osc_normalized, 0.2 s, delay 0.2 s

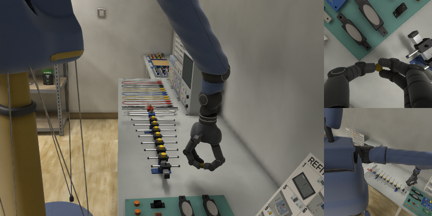R 139 -829 104, 0 -1 -100, -2 100 -1, 5, tips 0 -16 158, 15 9 159, -15 14 161. Base. Camera -686 -1229 676, 76 54 -37, 60 -80 6

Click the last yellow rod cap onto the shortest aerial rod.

[-0.141, 0.261, 0.062, -0.004, -0.009, 0.031, 1.00, 0.000, 0.000, 0.000, 0.000, 0.000, 0.000, 0.000, 0.000, 0.000, 0.000, 0.000, 0.000]
